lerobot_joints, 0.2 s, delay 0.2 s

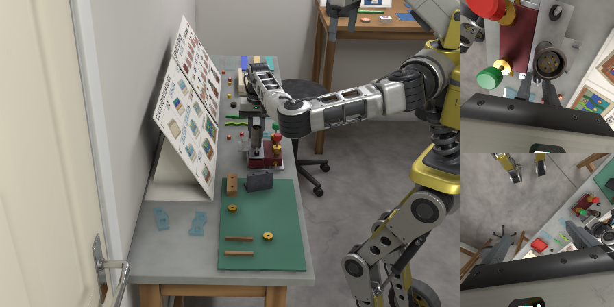R joints 132 7 -91 84 -49 98 -101, 339 36 363, 0 0 -100, 0 100 0, 110. L joints 73 52 -75 93 80 -92 -13, 475 279 61, 0 0 -100, 79 61 0, 22. Torso joints 415. Camera -366 1484 889, 53 -67 -52, -78 -62 1
{"right_j1.pos": 132.3, "right_j2.pos": 7.2, "right_j3.pos": -91.3, "right_j4.pos": 83.8, "right_j5.pos": -48.5, "right_j6.pos": 97.8, "right_j7.pos": -100.9, "right_grip.pos": 100, "left_j1.pos": 72.5, "left_j2.pos": 52.3, "left_j3.pos": -74.8, "left_j4.pos": 93.0, "left_j5.pos": 79.6, "left_j6.pos": -91.8, "left_j7.pos": -12.9, "left_grip.pos": 20, "t1.pos": 415.0}

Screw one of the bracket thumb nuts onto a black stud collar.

{"right_j1.pos": 132.3, "right_j2.pos": 7.2, "right_j3.pos": -91.3, "right_j4.pos": 83.8, "right_j5.pos": -48.5, "right_j6.pos": 97.8, "right_j7.pos": -100.8, "right_grip.pos": 100, "left_j1.pos": 76.6, "left_j2.pos": 52.4, "left_j3.pos": -72.2, "left_j4.pos": 93.9, "left_j5.pos": 82.4, "left_j6.pos": -97.6, "left_j7.pos": -10.4, "left_grip.pos": 31, "t1.pos": 415.0}
